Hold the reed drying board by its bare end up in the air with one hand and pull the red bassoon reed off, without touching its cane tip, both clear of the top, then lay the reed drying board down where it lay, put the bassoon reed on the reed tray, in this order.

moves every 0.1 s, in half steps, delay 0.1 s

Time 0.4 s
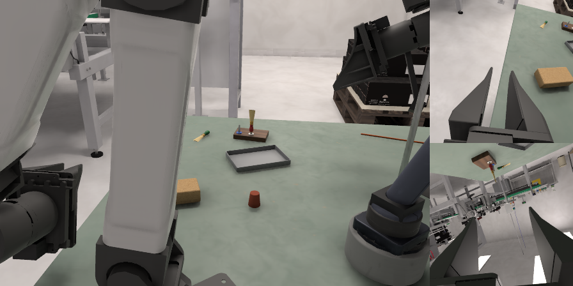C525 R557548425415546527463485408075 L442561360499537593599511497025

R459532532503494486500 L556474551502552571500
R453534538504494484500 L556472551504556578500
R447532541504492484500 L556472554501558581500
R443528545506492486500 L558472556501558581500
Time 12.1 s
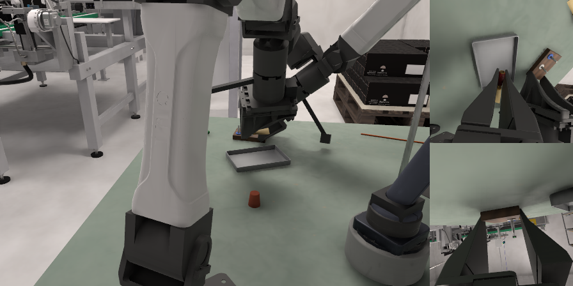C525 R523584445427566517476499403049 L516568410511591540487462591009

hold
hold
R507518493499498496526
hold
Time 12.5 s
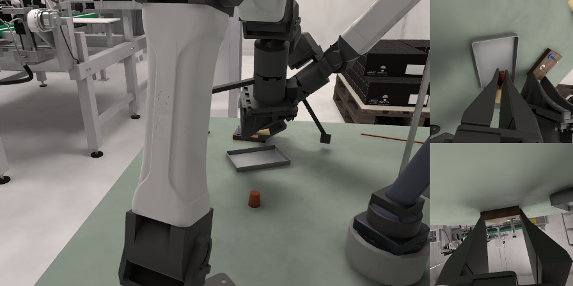C525 R523584445427566517476499403051 L516568411511591539487462592009

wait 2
L501502501
R507506493 L500510503
R510492493499498499500 L500520506500500503500
R516470490 L501536510501498504500
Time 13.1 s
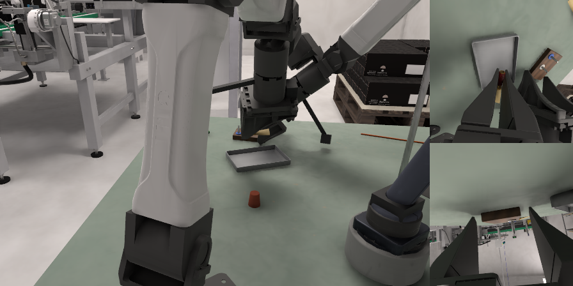C525 R523585445427567517476499403075 L516568411511591539487462592009

R520446489500498500500 L500550511
R523422492503498503500 L499560510499496504500
R524404496 L499560507499496504500
R528398497503500506500 L497552503
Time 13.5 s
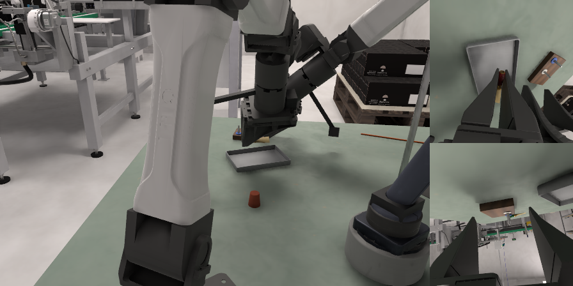C525 R527578443428568516477498403075 L517574413510591541486461591009

R530400496503500506500 L496542499
R527420496 L496532496499496501500
R520438497501498504500 L496528496
R511460500
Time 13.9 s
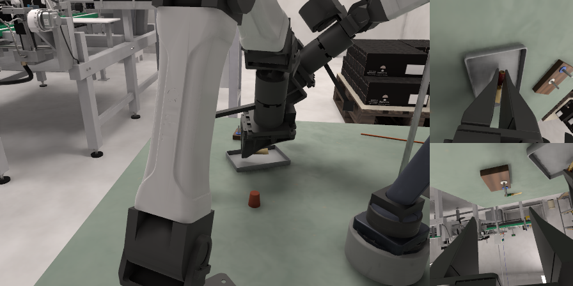C525 R532562442427566517477499403075 L517581414509591541485461591009

R504476501503500503500
hold
hold
L497512497497498503513
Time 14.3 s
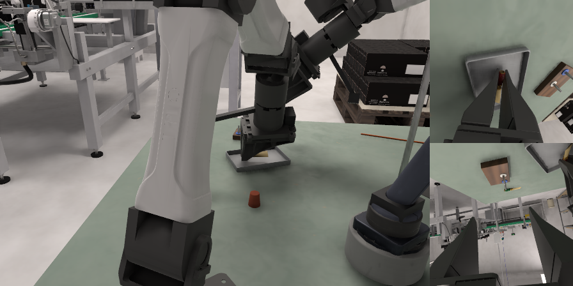C525 R534559442427566517477499403075 L517582414509591541485461591009

hold
hold
L496512496499498501500
L497510494
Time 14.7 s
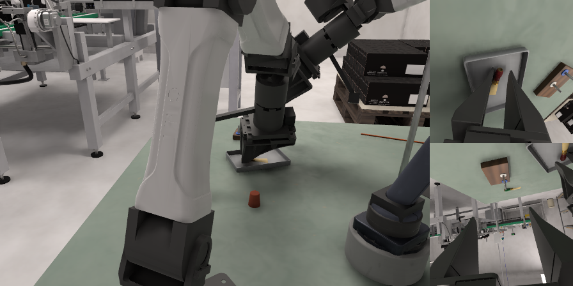C525 R534559442427566517477499403075 L517582414508591541485461591022

L499504493
L497496491
L497478489500498500500
L496456484
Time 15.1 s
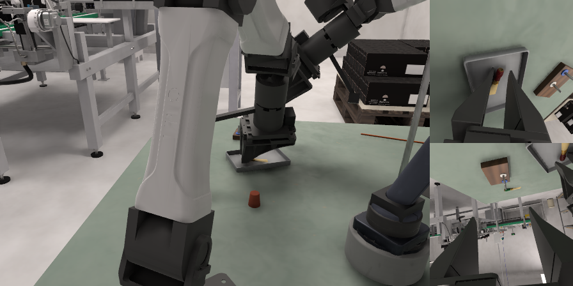C525 R534559442427566517477499403075 L517582414508591541485460591022

L497430483
L500408483504500499500
L506396486
L506396486507500496500
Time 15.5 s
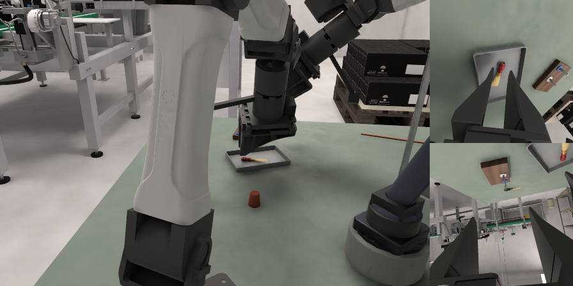C525 R534559442427566517477499403075 L516574410507592539485462591022

L504410487
L500430489
L501454493504498499500
hold
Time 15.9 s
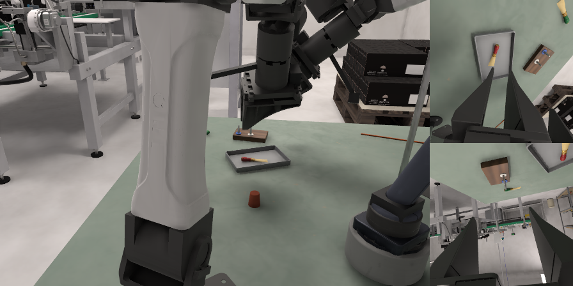C525 R534559442427566517477499403075 L516559408509591541485461591022

hold
hold
hold
hold
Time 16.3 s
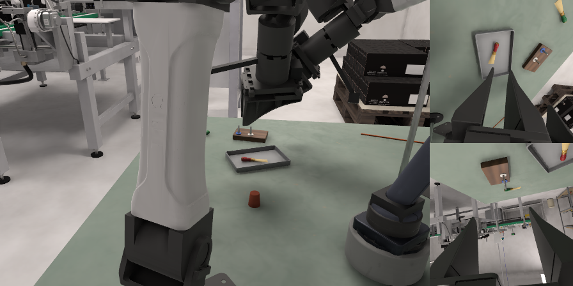C525 R534559442427566517477499403075 L516558407509591541485461591022

hold
hold
hold
hold
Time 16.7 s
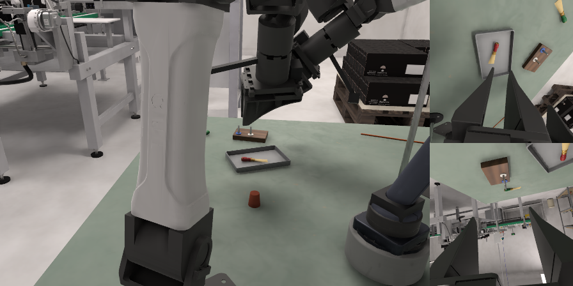C525 R534559442427566517477499403075 L516558407509591541485461591022

hold
hold
hold
hold
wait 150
done
